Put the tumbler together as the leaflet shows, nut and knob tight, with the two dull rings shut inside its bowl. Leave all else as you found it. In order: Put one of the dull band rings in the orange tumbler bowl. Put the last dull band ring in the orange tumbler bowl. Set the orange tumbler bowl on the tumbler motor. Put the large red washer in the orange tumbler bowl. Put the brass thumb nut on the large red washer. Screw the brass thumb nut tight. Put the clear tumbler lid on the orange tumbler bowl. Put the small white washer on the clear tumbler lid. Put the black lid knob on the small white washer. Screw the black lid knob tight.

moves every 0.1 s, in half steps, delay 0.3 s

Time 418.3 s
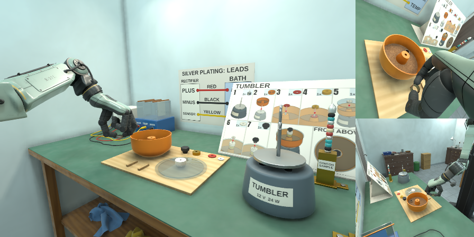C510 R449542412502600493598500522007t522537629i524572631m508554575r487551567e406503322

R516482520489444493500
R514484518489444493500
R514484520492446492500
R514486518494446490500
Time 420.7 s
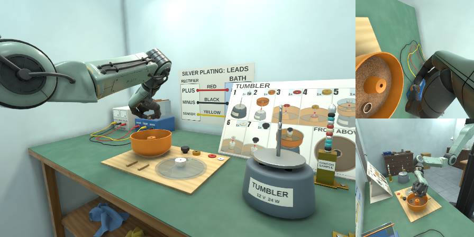C510 R472533439523576561406500535007t523537629i524572631m508554575r487551567e438491329

R505542505500496500500
R501526502
hold
hold
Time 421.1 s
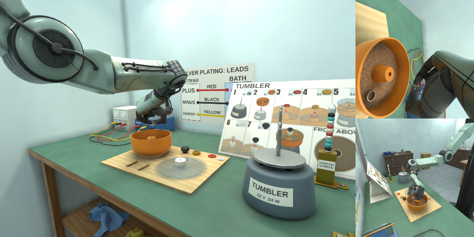C510 R475540442514574566402500522007t523537629i524572631m508554575r487551567e444483335

hold
R498518500
R498538501
R498546501
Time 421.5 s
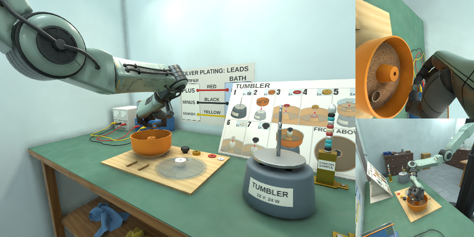C510 R475541442514574566402500522007t523537629i524572631m508554575r487551567e445483335

R500544500
R500538498
R500528498
R500520500
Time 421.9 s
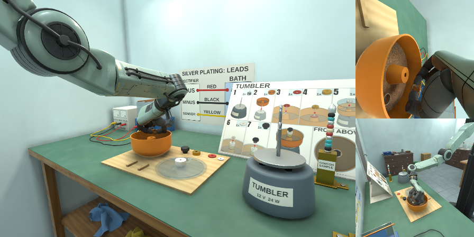C510 R474551442514574566402500522007t523537629i524572631m508554575r487551567e446480337

R500514500
hold
R500502500
hold
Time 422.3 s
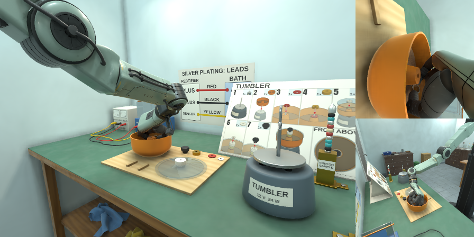C510 R474556442514574566402500522007t523537629i524572631m508554575r487551567e448476340

hold
Rt501504499i501495498r500501500
Rt500501499i500498499r500501500
Rt500499500i500501500r500499500
Rr500499500
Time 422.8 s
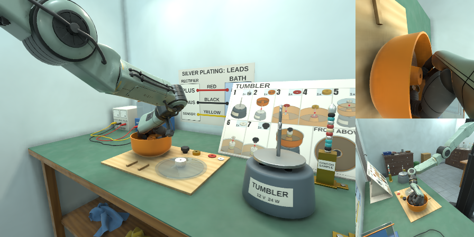C510 R474556442514574566402500522007t523537629i524572631m508554575r487551567e448476340

Rt500499500i500501500
Rt500497500i500505500m500499504r500499503
Rm500498508r500499506
Rt499499500i499504500m500498509r500499506
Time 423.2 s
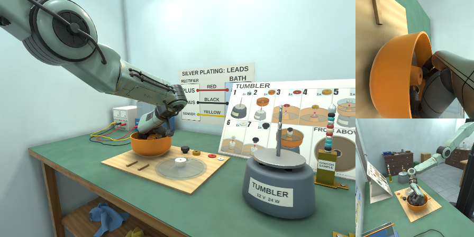C510 R474556442514574566402500522009t523536629i524573631m508554575r487551567e448476340

R500498500m500499508r500499507
R500488500t500501500m500500506r500499506
R500476500m500501504r500499505
R500458500m500501503r500500503
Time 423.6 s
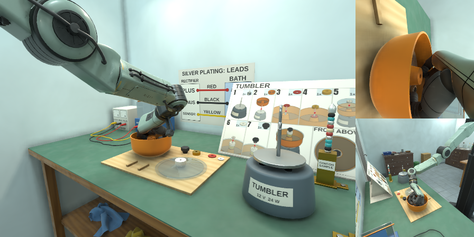C510 R474556442514574565402500522012t522533629i523578631m508552584r487549573e448476340

R499444498498502500500
R498438493491508502500
R496440489484514506500
R497452487473524510500
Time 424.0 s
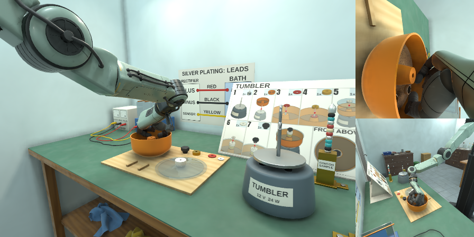C510 R475549442515574565402500522012t522534629i523578631m508552589r487548579e445482336

R495468486464532514500
R497476487461536517500
R497480485460536521500
R500486484461536524500
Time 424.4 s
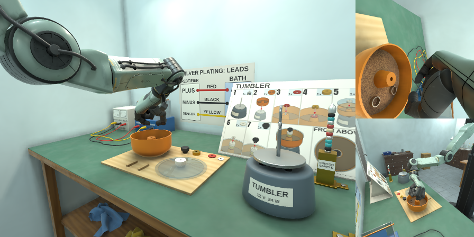C510 R474537438519585550407499536012t522534629i523578631m508553589r487549579e442484335

R502488484463536524500
R502492484469534526500
R501494486474530525500
R500496492484518515500
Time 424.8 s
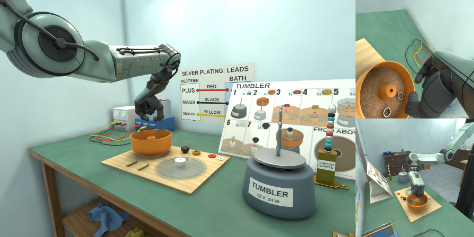C510 R473534434513598517420500561012t522534629i523578631m508553589r487549579e444479340

hold
hold
hold
R500500500i500501501
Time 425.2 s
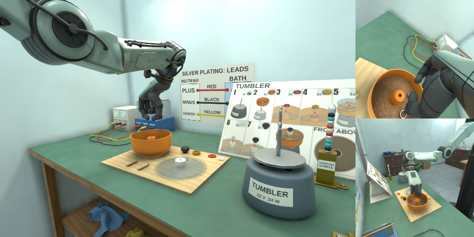C510 R473533431500600500433500574012t522534629i523578631m508553589r487549579e446475342

Rt500495508i499508510m499501507
Rt500483517i500523518m498509532
Rt501463519i503538517m498540554
Rt498461511i507536508m500566550
Rt499472503i506519501m502562528
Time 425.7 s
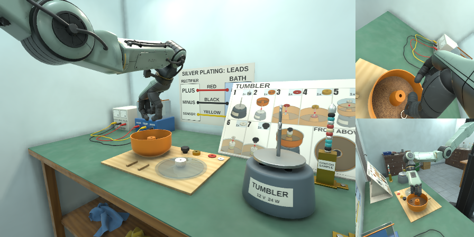C510 R473533431501600500433500574023t523528637i522588642m507553600r487549579e446475342

Rt497488498i505508498m502534505
Rt498495499i503503499m501514500
hold
hold
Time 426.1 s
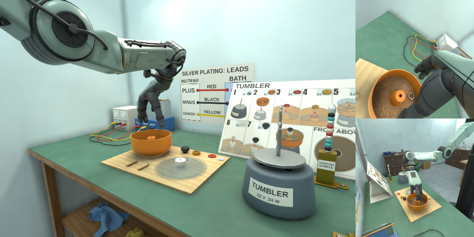C510 R473533431501600500433500574113t521489648i529622650m508620650r487549579e446475342

hold
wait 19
R497502497t500506501i500495501m500499499
R496506493500500502500t500510501i500492501m500495500
R495510495t500512501i500489501m500492500
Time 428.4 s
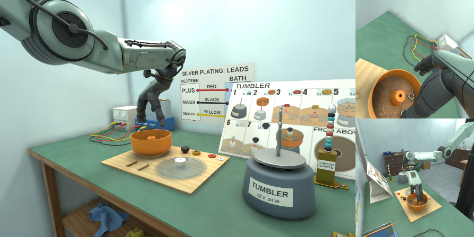C510 R473533431501600500433500574115t519487647i531625649m508625650r487549579e446475342

R499514498t500511500i500490500m500490500
R500516500t500511500i500490500m500489500
R500516500t500511500i500490500m500489500
R500514500t500511500i500489500m500489500
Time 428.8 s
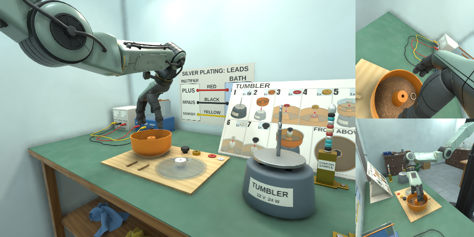C510 R472535430500600500433500574097t520500649i531613650m508618650r487549579e446476341

R500514500t500511500i500489500m500489500
R500516500t500511500i500489500m500489500
R500516500t500510500i500489500m500489500
R500516500t500509500i500495500m500489500
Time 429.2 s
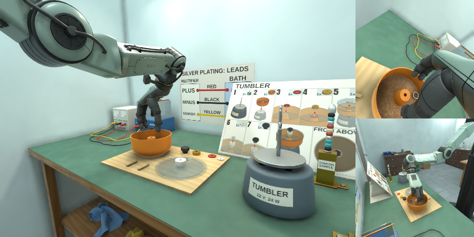C510 R472539430500600500433500574070t520513649i531600650m508604650r487549579e446476341

R500514500t500501500i500495500m501495500
R500514500t500502500i500496500m501495500
R500516500t500499500i500498500m500499500
R500516500t500505499i500497499m500497499r500500499
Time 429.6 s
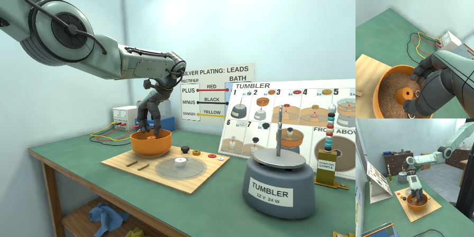C510 R472543430500600500433500574048t520524649i531591650m508591650r487549579e446475342

R500516500t500501500i500499500m500498500r500500501
R500514500t500502500i500498500r500500501
R500514500t500504500i500497500m500497500r500500499
R500512500t500501500i500500499m500499500r500499500
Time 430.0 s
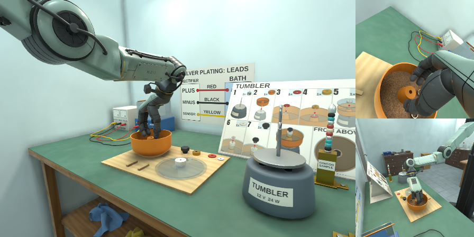C510 R472546430500600500433500574043t520525648i531587650m508588649r487549579e447474342

R500508500t500499500i500501500r500499500
R500506500m500501500r500500501
R500504500
R500504500
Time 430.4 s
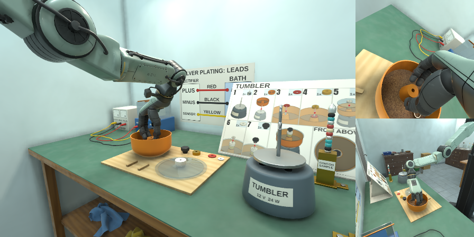C510 R472549430500600500433500574041t520527648i531586649m508586650r487548580e447474343

R500504500
R500506500
hold
R500502500
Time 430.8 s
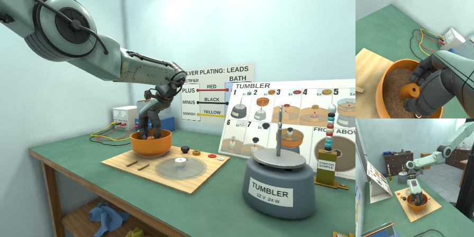C510 R472550430500600500433500574043t519525649i531587650m508587650r487548580e447473343

hold
hold
hold
Rt500504500i500496500m500497500
Rt500505500i500495500m500495500
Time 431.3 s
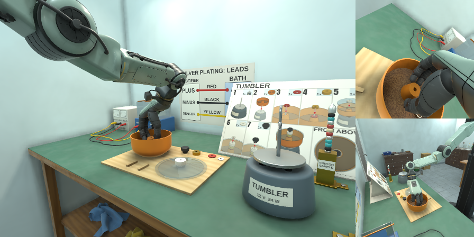C510 R472551430500600500433500574043t519525649i531587650m508587650r487548580e447473343

Rt500505500i500495500
Rt500504500i500495500m500495500
Rt499500500i500495500m500495500
Rt500499500i500495500m500495500
Ri500495500m500495500
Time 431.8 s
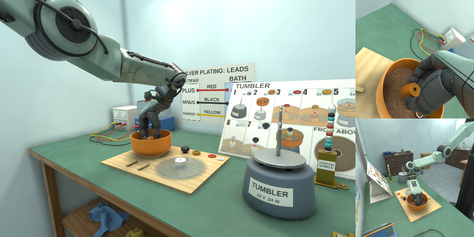C510 R472551430500600500433500574033t520529649i531581650m508582650r487548580e447473343

Rt500506499i499497499m500498499
Rt501517496i499494498m499494497r500500497
Rt502527492i498490496m499490495r500500496
R500496498t503529491i498488496m499488495
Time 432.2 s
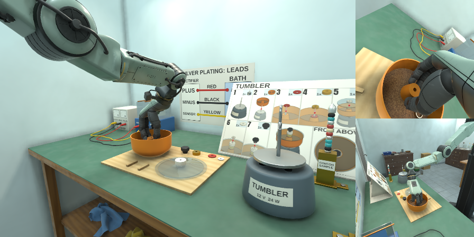C510 R472551430500600500433500574030t519528649i531577650m508578650r487548580e447473343

R500488500i498486495m500487495r500500496
R500476500t503529491m500486495
R500462500t503530490i498485495r500500497
R500452500m499486494r500501497
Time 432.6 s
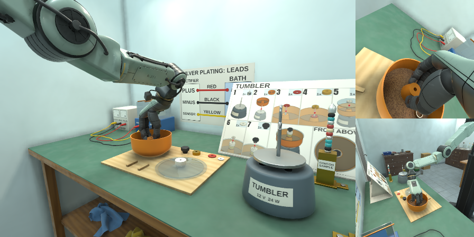C510 R472550429500600500433500574026t520532648i530577650m508578649r487548576e447474343

R500446500r500501497
R500456500
Rr500501497
R498494500
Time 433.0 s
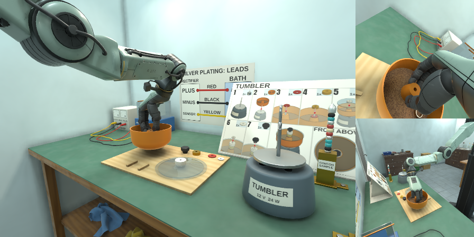C510 R472541430500600500433500574026t520532648i530576649m508578649r487549571e446476341

hold
Rr500501498
R511488488500504500500
R532470471500512500500
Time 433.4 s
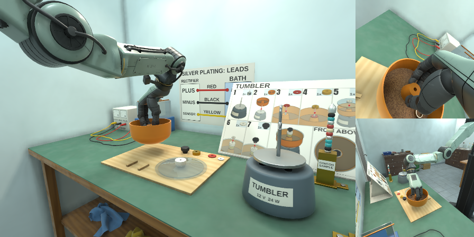C510 R472538430500600500433500574026t520532648i530576649m508577649r487550569e446476341

R553454449500520500500
R568440430500524500500
R576432422500528500500
R581428421500528500500
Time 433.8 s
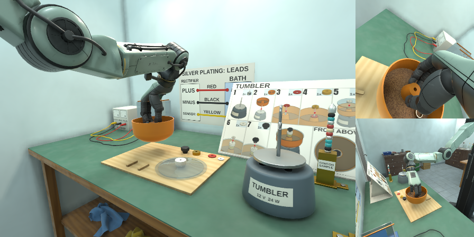C510 R479533424500600500439500579026t520532648i530576649m508577649r487551567e447480336

R583428421500526500500
R583428421498526500500
R581428421498524501500
R583428421500522502500
